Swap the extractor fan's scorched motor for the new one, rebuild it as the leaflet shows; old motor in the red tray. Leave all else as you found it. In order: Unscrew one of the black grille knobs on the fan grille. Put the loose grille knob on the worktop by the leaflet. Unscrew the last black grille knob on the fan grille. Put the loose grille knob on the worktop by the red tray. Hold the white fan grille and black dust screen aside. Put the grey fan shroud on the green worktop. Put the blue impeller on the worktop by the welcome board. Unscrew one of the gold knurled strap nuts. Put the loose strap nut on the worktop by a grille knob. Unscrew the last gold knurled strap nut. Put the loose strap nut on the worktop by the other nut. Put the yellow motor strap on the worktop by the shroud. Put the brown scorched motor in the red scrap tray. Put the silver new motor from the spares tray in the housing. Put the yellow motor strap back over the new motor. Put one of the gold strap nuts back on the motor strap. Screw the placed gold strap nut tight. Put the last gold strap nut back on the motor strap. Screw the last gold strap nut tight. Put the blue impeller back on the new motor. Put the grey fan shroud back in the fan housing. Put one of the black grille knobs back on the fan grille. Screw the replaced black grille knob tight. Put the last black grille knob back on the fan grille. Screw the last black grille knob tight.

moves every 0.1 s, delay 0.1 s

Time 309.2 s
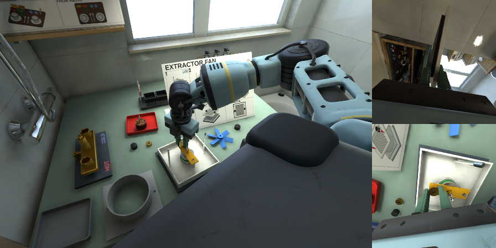C543 R497624353500600500575500434023e569544348 L397634207486501599500400501016e388559138 E461543

R502500500500554500500
R502500500500554500500
R502500500500554500500e501500499
R502500499500554500500
R502500499499555500500
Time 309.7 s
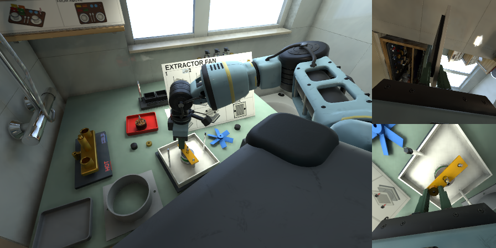C543 R496624354499600500484500401023e570545348 L397634207486500599500400500016e388559138 E461543

R502500499499554499500e500500500
R502500499499554499500
R502500499499554499500
R501500498500554499500
R501499498500554500500e500499500
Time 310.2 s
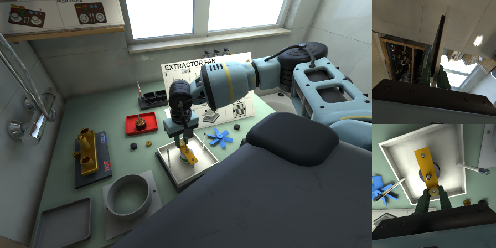C543 R496624354499600500408500461023e570546348 L397634207486501599500400501016e387559138 E461543

R501499498499555500500
R501499498499554500500
R501499498499554500500e500500500
R500499498499550500500
R500499499500532500500
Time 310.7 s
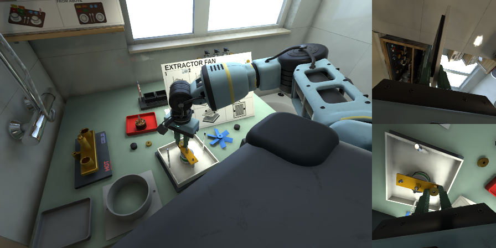C543 R497624354499600500418499557023e570546347 L397634207486501599500400501016e387559138 E461543

hold
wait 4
R500499499
hold
R500499499499500500513
hold
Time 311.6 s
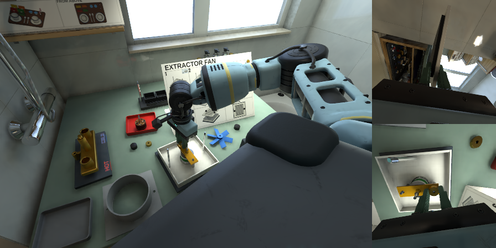C543 R497624354500600500437499578023e570546347 L397634207486501599500400501016e387559138 E461543

hold
hold
R500501500500488500500
R500500500500467500500
R500500500500452500500e499497500
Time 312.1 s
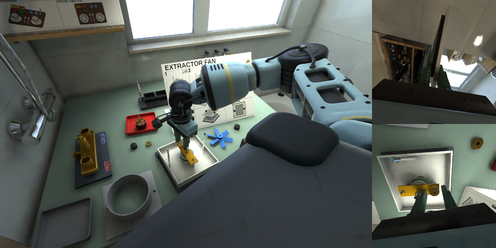C543 R496624354500600500432500573036e570546348 L397634207486501599500400501016e387559138 E461543

R501500500500447500500
R500500500501445500500
R500501500500445500500
R500500500500446500500e500497501
R500499500500446501500
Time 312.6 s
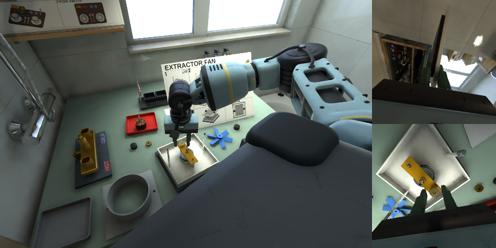C543 R496624354500600500401500486036e569546348 L396634207486501599500400501016e387559138 E461543

R500499500500446501500
R500499500500446500500
R501501500500446500500e498497500
R500501500500446500500
R500500500500446500500
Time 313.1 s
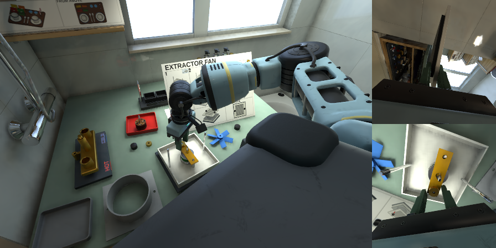C543 R497624353500600500459500409036e570545348 L397634207486501599500400500016e387559138 E461543

R500500500500446500500
R500499501500446500500e500498500
R500500500500446500500
R500500500500446500500
R500500500500446500500e500498500
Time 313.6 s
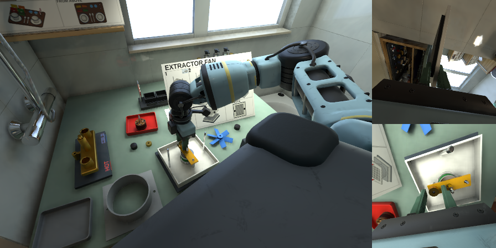C543 R497624354500600500554500416036e569544348 L397634207486501599500400500016e387559138 E461543

R500500500500446500500
R500500500499445500500
R500501500499445500500
R500500500500445500500e500497500
R500500500500446500500
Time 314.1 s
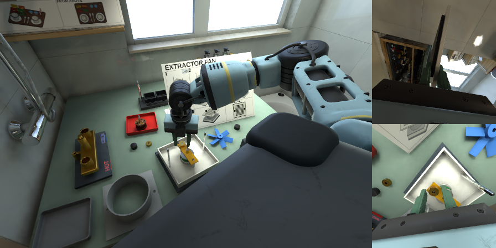C543 R497624354500600500600500501036e569544348 L397634207486501599500400501016e387559138 E461543

R500499500500446500500
R500500500500445500500
R500500500500446501500e500498500
R500500500500458500500
R500500500500479500500
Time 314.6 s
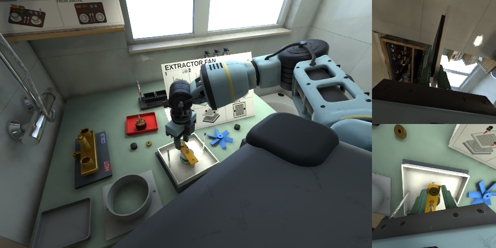C543 R497624354500600500552500585036e569544348 L397634207486501599500400501016e387559138 E461543

hold
hold
R500500500500501500464
hold
hold
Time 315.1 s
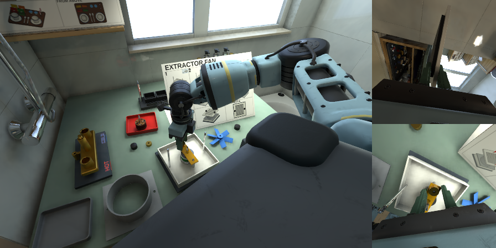C543 R497624354500600500536500593035e569543348 L397634207486501599500400501016e387559138 E461543

hold
hold
hold
R500500500500512500500
R500500500500533500500
R500500500500549500500
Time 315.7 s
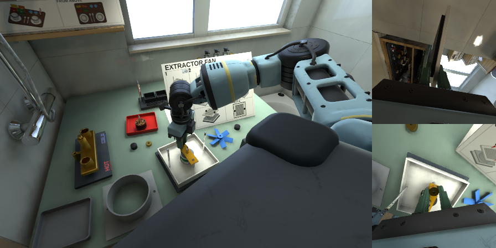C543 R497624354500600500548500588023e569543348 L397634207486501599500400501016e387559138 E461543

R500500500500553500500e500498500
R500500500500554500500
R500500500500554500500
R500500500500555500500
R501499500500554500500e500499500
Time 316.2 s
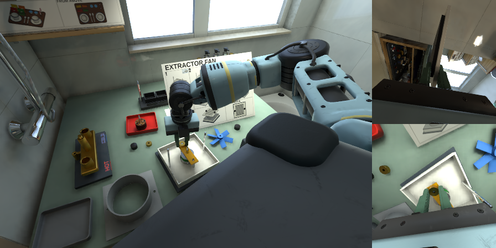C543 R497624353500600500600500508023e569544348 L397634207486501599500400501016e387559138 E461543

R501499500500554500500
R501499500500554500500
R501499500500554500500
R501499500500554500500e500498500
R501499500500554500500
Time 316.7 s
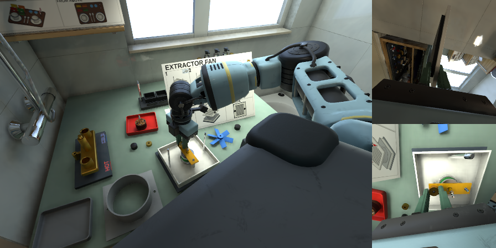C543 R497624353500600500560501420023e570545347 L397634207486501599500400501016e388559138 E461543

R501499500500554500500
R502499500500555500500
R502499499499554500500e501499499
R502499499499554500500
R502499499499554499500
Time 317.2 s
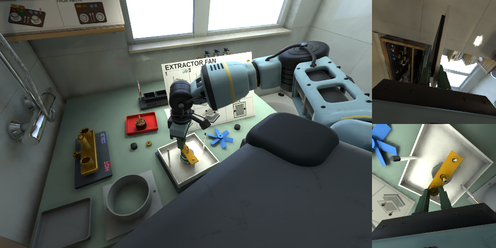C543 R496624354499600500464500407023e570545348 L397634207486500599500400500016e387559138 E461543

R501499499499554499500
R501499499499554499500e498499501
R501499499500555499500
R501499499500555500500
R501499499500554500500e501500499
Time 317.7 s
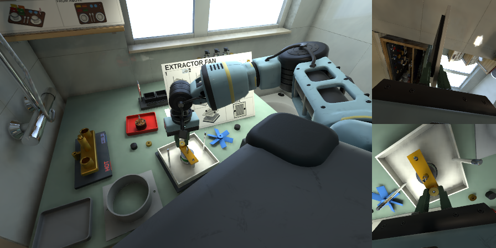C543 R497624354500600500402500481023e570545347 L397634207486501599500400501016e388559138 E461543

R501499498499554500500
R501499498499554500500
R501499499500554500500e501500500
R500499499500542500500
R500499499499522500500
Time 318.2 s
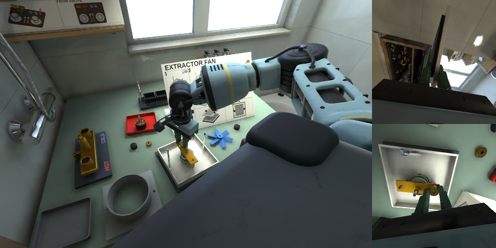C543 R496624354500600501429499570023e570546348 L397634207486501599500400501016e387559138 E461543

hold
hold
R501499499500501500500
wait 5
R501499499500501500513
hold
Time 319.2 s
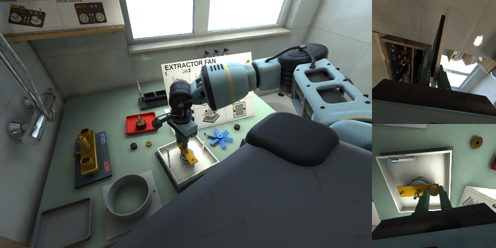C543 R496624354499600500437500577023e570546347 L397634207486501599500400501016e387559138 E461543

hold
hold
R499497501
R500492500
R499486500500492500500
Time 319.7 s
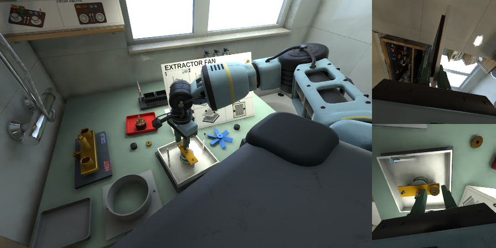C543 R497624354499600500437500578036e570546348 L397634207486501599500400501016e387559138 E461543

R497481501500479500500
R492481503500468500500
R484485506500460500500e485491503
R476492508500455500500
R471497509500454500500
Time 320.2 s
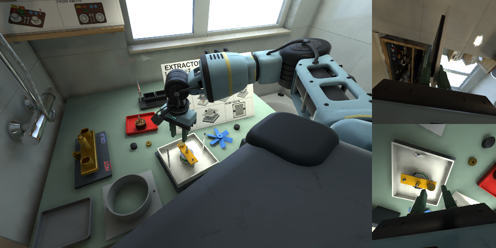C543 R493615355499600500410500545036e568542348 L397634207486501599500400501016e387559138 E461543

R469499510501454500500
R468500511501454500500
R468500511500454500500
R469500510500454500500e468501500
R470502510500454501500e469501498
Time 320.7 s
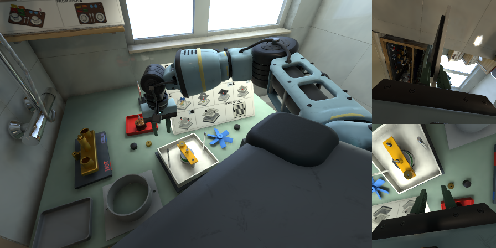C543 R477614360500600500408500461036e551543350 L397634207486501599500400501016e387559138 E461543

R473506509500454501500
R478510507500454501500
R483516505500454500500
R487518505501456501500
R492519503501460501500
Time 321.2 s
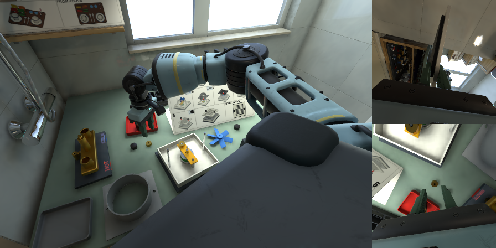C543 R463619365500600499469499405036e536547348 L397634207486501599500400501016e387559138 E461543

R496518501500469500500
R498513501500480500500
R500507501500489501500
R500503500500495501500
hold
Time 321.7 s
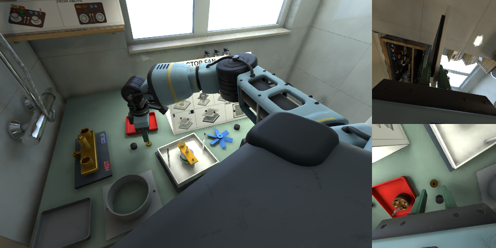C543 R461626366500600500518500402036e533552347 L397634207486501599500400501016e387559138 E461543

hold
hold
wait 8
R500501500
R501506500
R502513500
